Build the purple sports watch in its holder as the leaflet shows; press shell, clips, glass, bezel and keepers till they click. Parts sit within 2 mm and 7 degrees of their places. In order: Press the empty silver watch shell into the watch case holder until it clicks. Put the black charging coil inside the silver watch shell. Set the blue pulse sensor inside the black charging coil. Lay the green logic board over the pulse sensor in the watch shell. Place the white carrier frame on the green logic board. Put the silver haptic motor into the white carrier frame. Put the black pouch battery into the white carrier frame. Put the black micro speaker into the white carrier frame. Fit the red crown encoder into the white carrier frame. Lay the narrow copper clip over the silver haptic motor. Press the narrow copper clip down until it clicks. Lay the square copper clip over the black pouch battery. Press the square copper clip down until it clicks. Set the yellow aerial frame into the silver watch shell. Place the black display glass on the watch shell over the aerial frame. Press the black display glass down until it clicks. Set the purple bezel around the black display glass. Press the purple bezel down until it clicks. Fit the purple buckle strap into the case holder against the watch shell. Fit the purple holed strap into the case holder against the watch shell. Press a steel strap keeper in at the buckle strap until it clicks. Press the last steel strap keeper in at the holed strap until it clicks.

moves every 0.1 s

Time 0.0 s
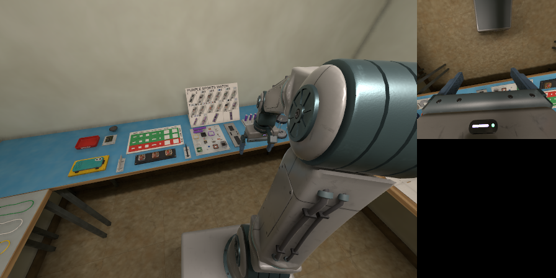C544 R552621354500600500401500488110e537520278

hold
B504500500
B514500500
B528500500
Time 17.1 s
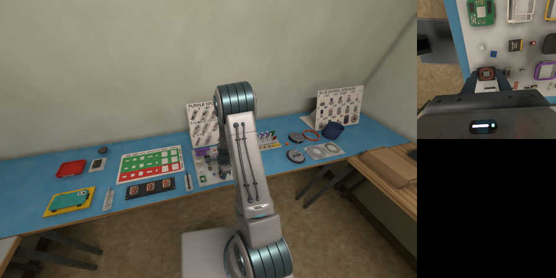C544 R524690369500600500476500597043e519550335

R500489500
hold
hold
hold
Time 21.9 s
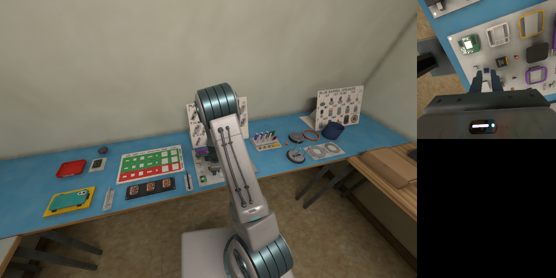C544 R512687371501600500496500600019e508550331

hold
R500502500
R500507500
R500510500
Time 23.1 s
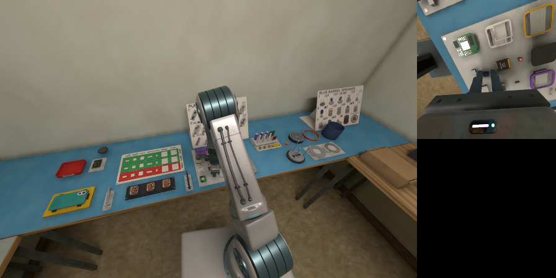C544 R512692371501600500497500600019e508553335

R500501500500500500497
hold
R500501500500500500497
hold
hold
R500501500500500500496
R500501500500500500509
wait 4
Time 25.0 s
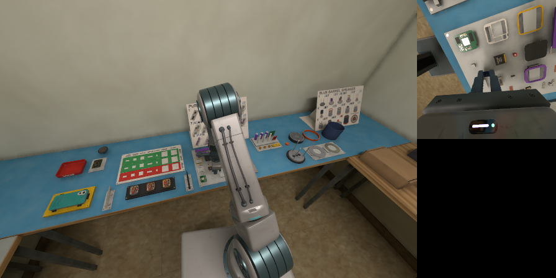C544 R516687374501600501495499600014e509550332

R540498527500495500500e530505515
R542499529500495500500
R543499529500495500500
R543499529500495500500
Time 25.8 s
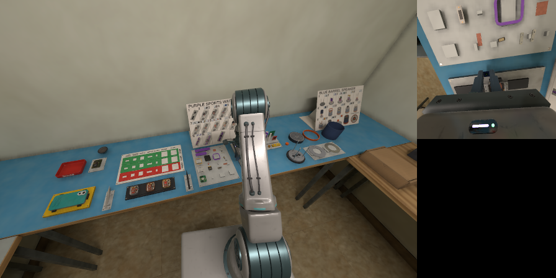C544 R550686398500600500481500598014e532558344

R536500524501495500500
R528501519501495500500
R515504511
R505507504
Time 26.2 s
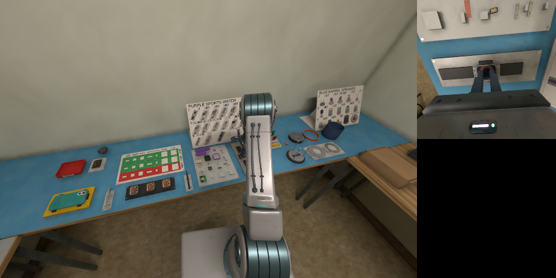C544 R560687404500600500476500597014e539563348

R500509500
R500508500
hold
R499502500
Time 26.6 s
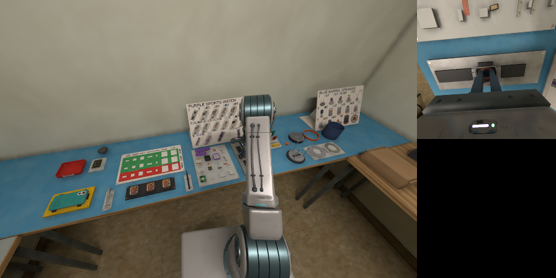C544 R560690404500600500476500597014e540565349

hold
hold
hold
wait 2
R500500500500500500510
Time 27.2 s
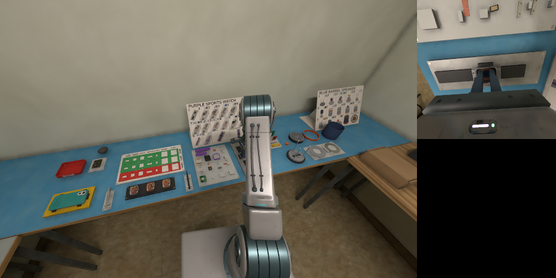C544 R560690404500600500476500597014e540565349

R500500500500500500504
R500494500
R500484500
R500481500
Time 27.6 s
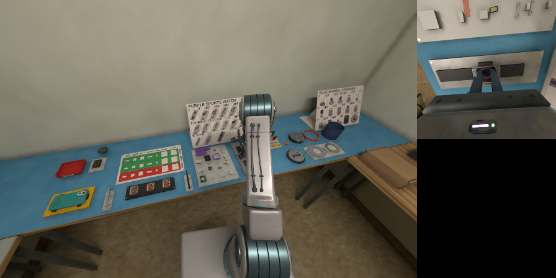C544 R560688404500600500476500597018e539564348

hold
R500498500
R500500500
hold
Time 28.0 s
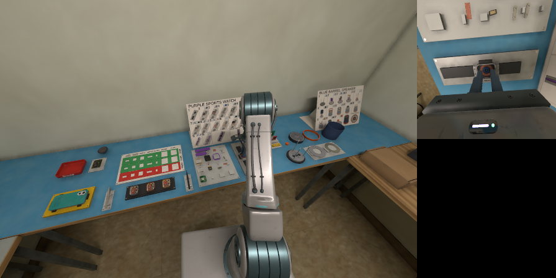C544 R559685404500600500476500597018e539562347

hold
R485501490500500500532
R470501480
R457501473
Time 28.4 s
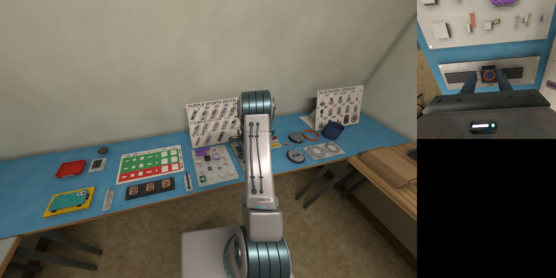C544 R556685401500600500476500597044e536559345

R454502471
R453503469
R453502469
R453502469
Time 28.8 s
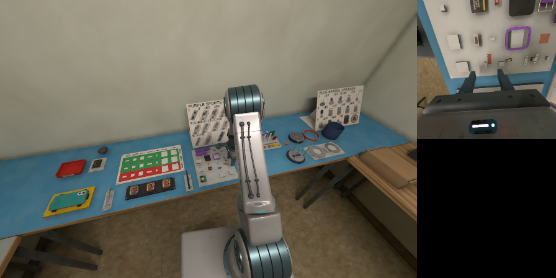C544 R535686388500600501476499597050e525553340

R453502469
R453502469
R452502469
R452502469
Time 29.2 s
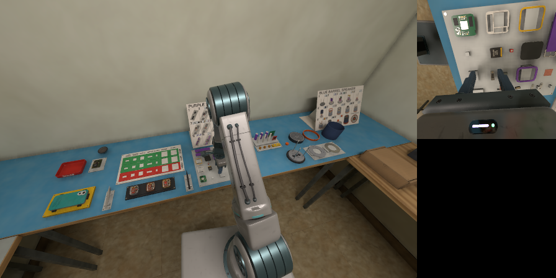C544 R516687375500600501476499597050e513550334

R453502469
R457502471
R463502475
R478501485
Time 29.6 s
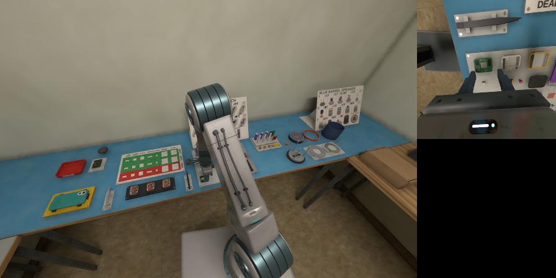C544 R498687364500600501476499597050e502548327

R492500495
hold
hold
R500504500
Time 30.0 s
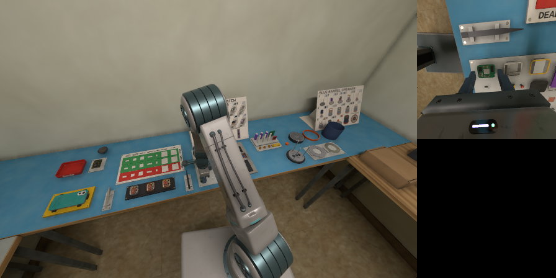C544 R496687363500600501476500597050e500548326

R500508500
R500508500
R500505500
R500502500
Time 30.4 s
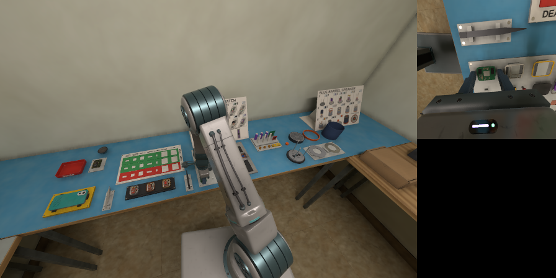C544 R496690363500600500476500597050e500550327

hold
hold
R500500500500500500490
hold
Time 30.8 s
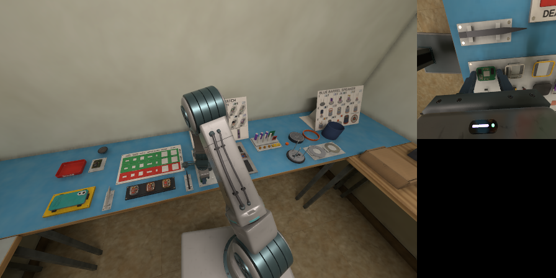C544 R496690363500600501476500597042e500550328

hold
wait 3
R500493499
R500487499
R500489500
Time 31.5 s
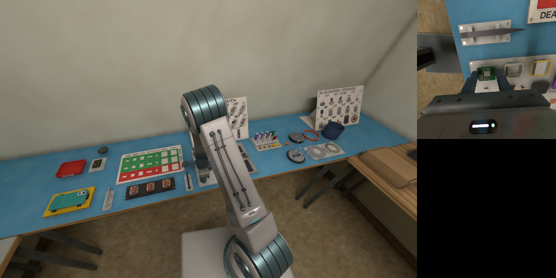C544 R496688362500600501476499597043e500548326

hold
hold
hold
R516499510
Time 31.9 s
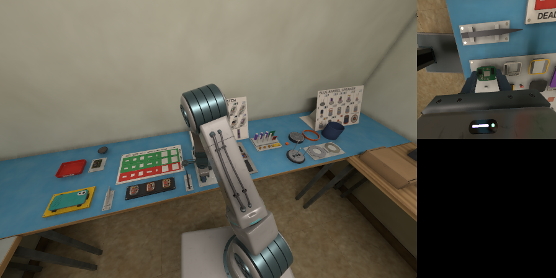C544 R496687363500600500476500597043e500548325

R532499520
R545500529
R548500531
R549499531
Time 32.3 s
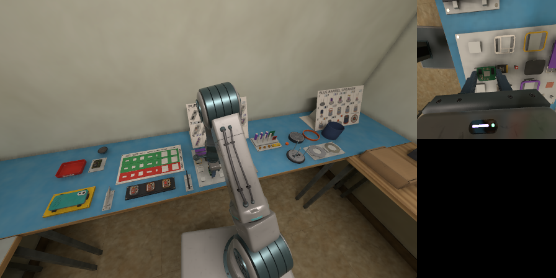C544 R511687373500600500476500597043e510549332

R549499532
R549499532
R549499532500500499500
R549499531
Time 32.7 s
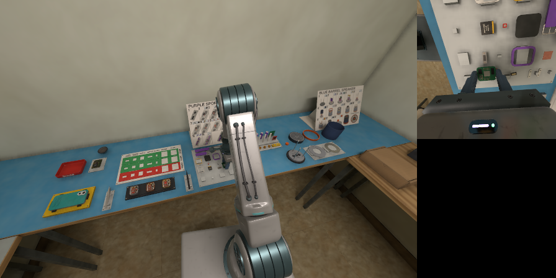C544 R529686384500600500476500597043e522553339

R549499532
R549500532e533515515
R548500531e532516514
R541500526e526515511
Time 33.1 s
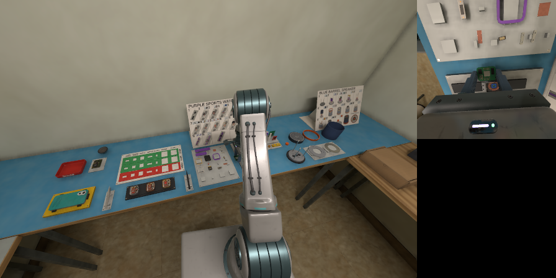C544 R551686399501600500476500597043e534559345

R531500520e518513509
R517502511e510509506
R507504505e504505503
Re500503502
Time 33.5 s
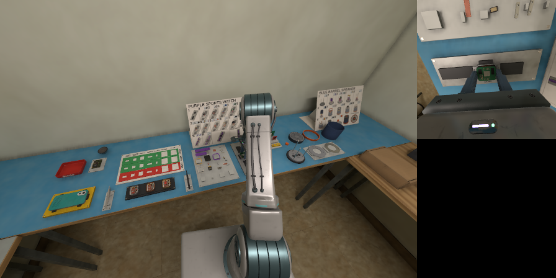C544 R560687404500600500476500597043e540564348

R499501500
hold
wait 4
R500500500500500500510
R500500500500500500504
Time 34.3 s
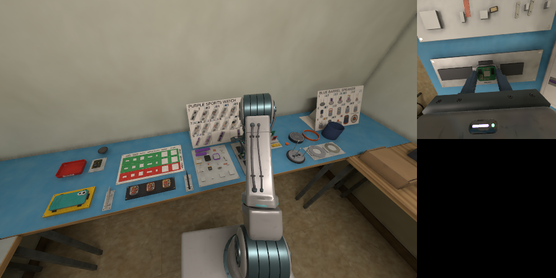C544 R560688404501600500476500597043e539564348

R500497500
R500492500
R500490500
hold
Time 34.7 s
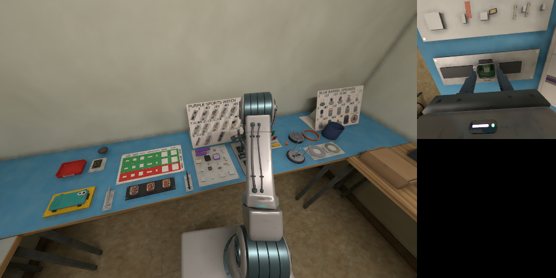C544 R560685404501600500476500597047e539562347

hold
hold
hold
hold
R484500494500500500503
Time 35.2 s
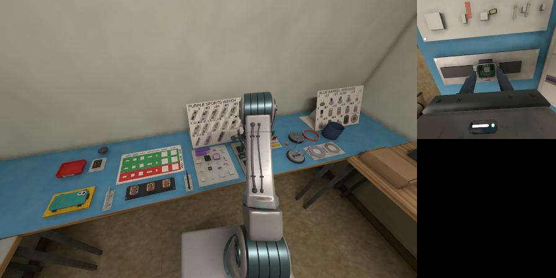C544 R560685404501600500476500597047e539562347

R468501487
R454501482
R451502481
R450502481
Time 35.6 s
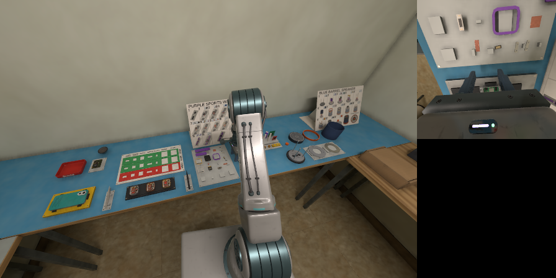C544 R541686397501600500476500597050e530558344

R450502481
R449501481
R450501481
R450502480
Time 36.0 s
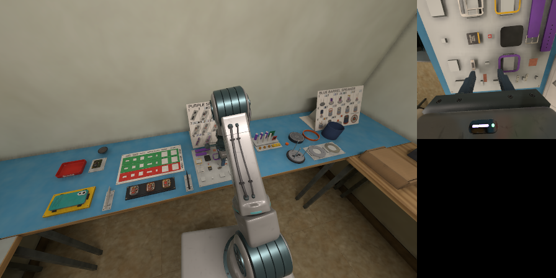C544 R521686389501600500476500597050e517555339

R450502481
R449502481
R450502481
R454501482
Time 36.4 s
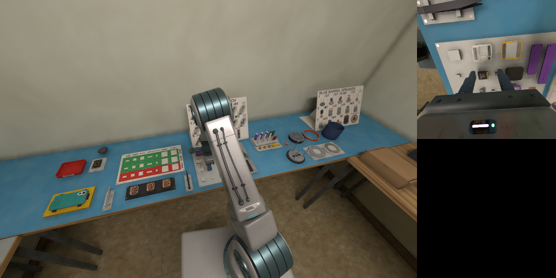C544 R503687382501600500476500597050e504554334

R461501485
R476501491
R491501496
hold
